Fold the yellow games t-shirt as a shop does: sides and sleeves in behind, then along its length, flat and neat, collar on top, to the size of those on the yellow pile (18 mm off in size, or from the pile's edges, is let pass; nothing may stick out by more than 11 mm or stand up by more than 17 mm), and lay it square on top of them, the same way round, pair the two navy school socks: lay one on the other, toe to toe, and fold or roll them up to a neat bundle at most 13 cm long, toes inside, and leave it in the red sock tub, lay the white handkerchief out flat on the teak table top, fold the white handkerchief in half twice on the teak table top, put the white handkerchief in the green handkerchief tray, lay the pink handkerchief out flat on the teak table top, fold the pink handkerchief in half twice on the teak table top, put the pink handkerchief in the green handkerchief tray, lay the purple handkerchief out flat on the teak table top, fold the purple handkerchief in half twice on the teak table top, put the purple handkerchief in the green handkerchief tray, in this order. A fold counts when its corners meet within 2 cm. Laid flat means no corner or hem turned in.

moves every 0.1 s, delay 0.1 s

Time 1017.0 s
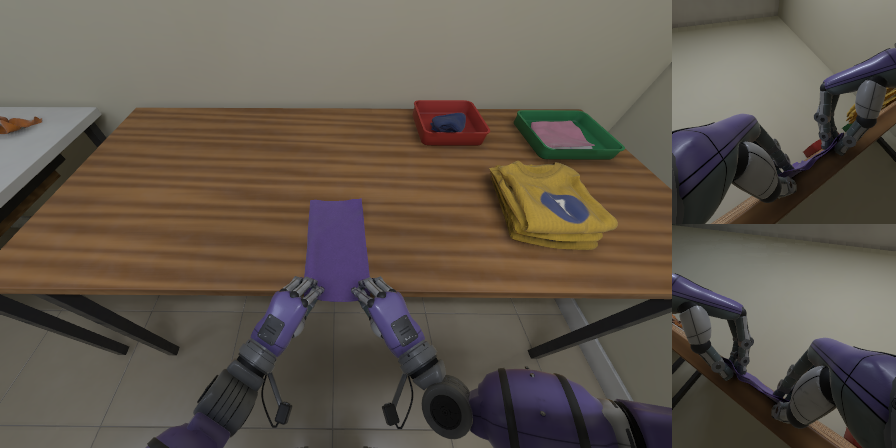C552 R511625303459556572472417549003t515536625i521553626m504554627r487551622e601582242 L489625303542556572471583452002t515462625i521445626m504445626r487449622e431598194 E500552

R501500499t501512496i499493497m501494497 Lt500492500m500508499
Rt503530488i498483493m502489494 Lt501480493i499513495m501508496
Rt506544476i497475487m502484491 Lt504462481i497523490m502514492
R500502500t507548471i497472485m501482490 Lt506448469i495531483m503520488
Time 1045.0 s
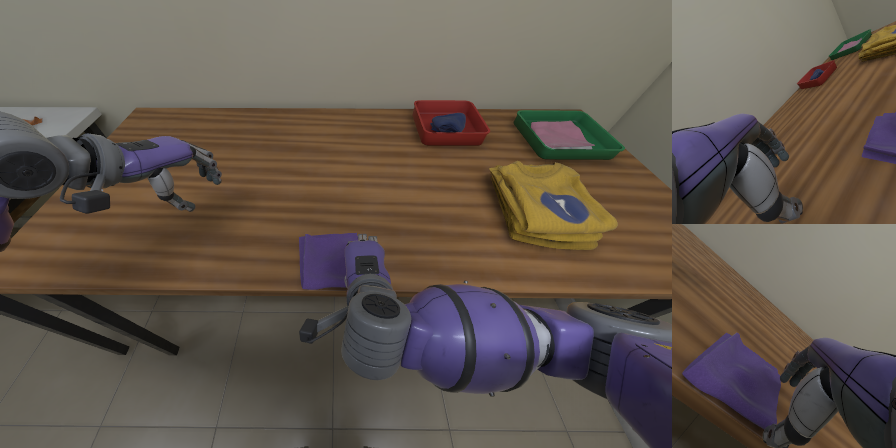C552 R510614310510596526498474596059t515511625i521583625m504587625r488586622e581583269 L439582333511597519451522416049t515485624i521421625m503420626r487420622e380556243 E500552

R506498518484501496500t500498500i500501500m500498500r500498500
R506500520487500496500t500501500i500498500m500497500r500498500
R506503522488500497500t500504500m500499500r500498500
R504504523489500497500t501512499i500494500m500497500r500497500
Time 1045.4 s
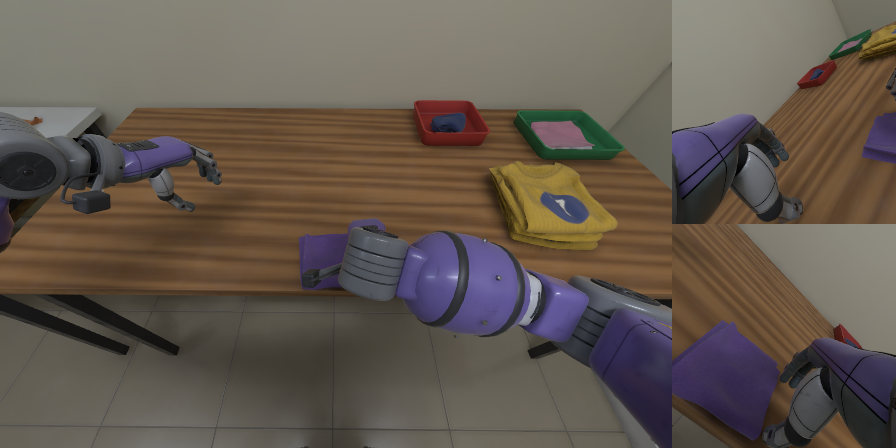C552 R513613317516599504498497600057t515511624i521582625m504583625r488584622e579579275 L439582333511597519451522416049t515485624i521421625m503420626r487420622e380556243 E500552

R503505520490500497500t500502500i500498500m500499500
R502505517491500497500t500508499i500494499m500495499r500498500
R501506512494500498500t499495500i500501500m500498500e495494508
R501506507497500500500t500496500r500499500
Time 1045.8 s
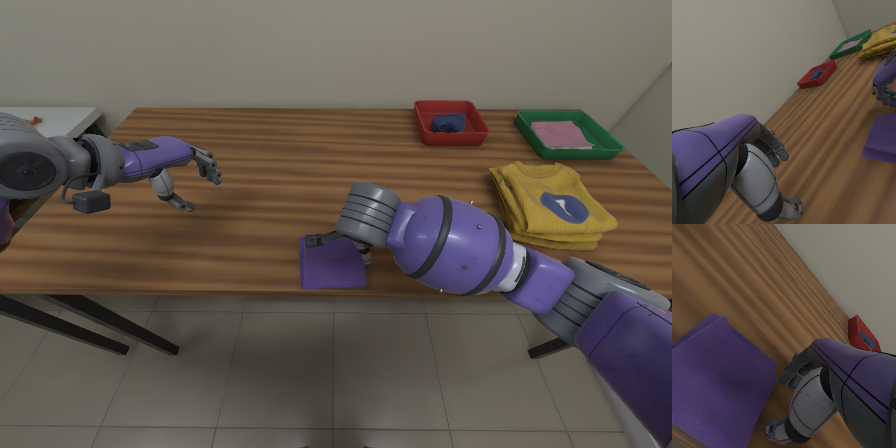C552 R515615325521597488498513599047t515518624i521578625m504581625r488581622e575577279 L439582333511597519451522416049t515485624i521421625m503420626r487420622e380556243 E500552

R501507505498500500500
R500506504498500500500
R499506503
R500505501
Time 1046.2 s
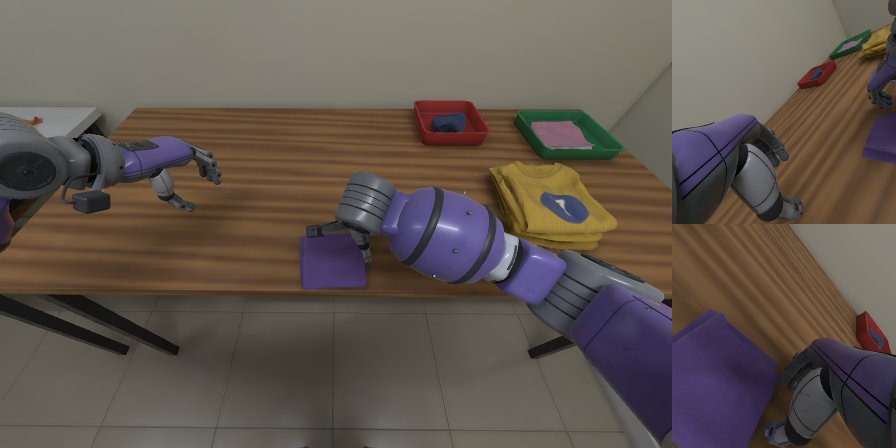C552 R515618327521596484498517599050t515514624i521579625m504580625r488580622e574576280 L439582333511597519451522416049t515485624i521421625m503420626r487420622e380556243 E500552

R500503500500500500500
hold
hold
hold
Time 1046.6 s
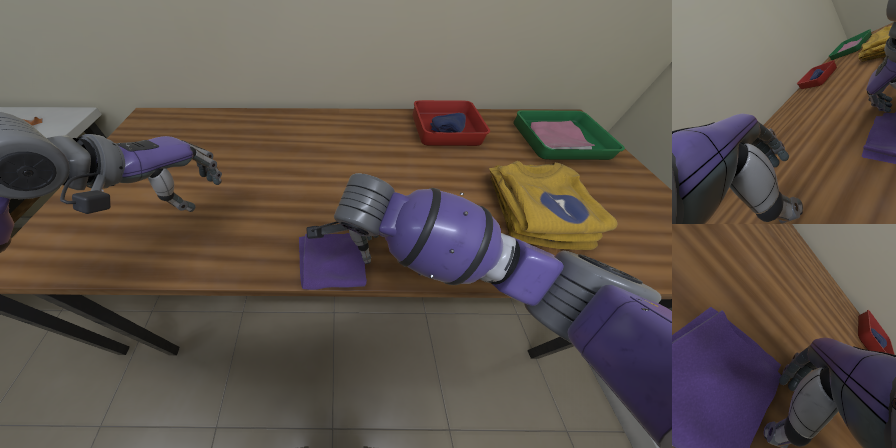C552 R515619327521596483498517598050t515514624i521579625m504580625r488580622e574576280 L439582333512597519451522416049t515485624i521421625m503420626r487420622e380556243 E500552

R500502501
R499505502500501500500
R499506501
R499505501
R500504501
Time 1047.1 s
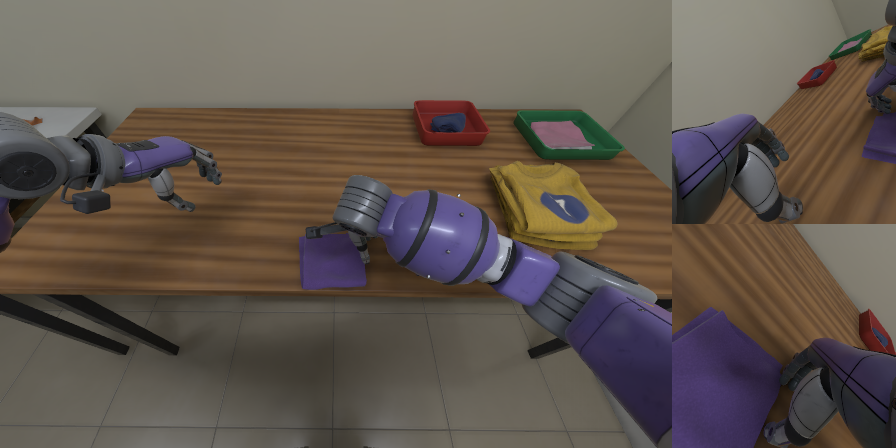C552 R515621328521596483499517598050t515514624i521579625m504580625r488580622e573577280 L439582333511597519451522416049t515485624i521421625m503420626r487420622e380556243 E500552

hold
R500501500500499500500
R500502501
R499501503500498500500
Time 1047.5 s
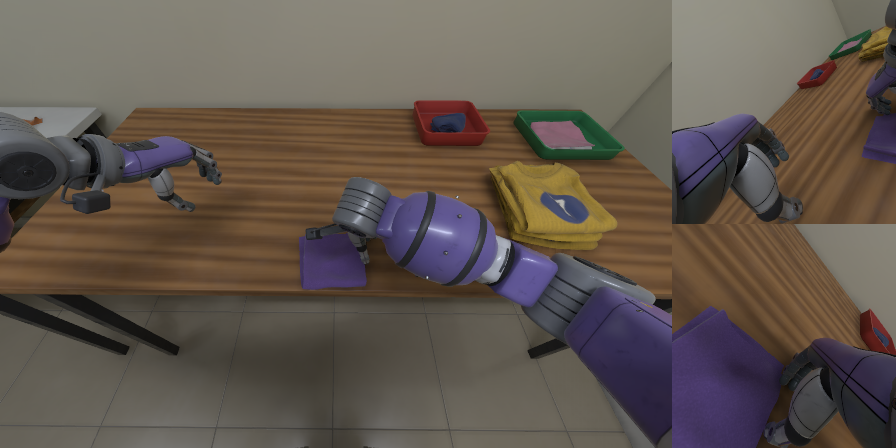C552 R514621328521596483499517599050t515514624i521579625m504580625r488580622e573577280 L439582333511597519451522416049t515485624i521421625m503420626r487420622e380556243 E500552

R499501504499497500500
R499501505499496500500i500503500
R499501505500497500500
R499501505500497500500
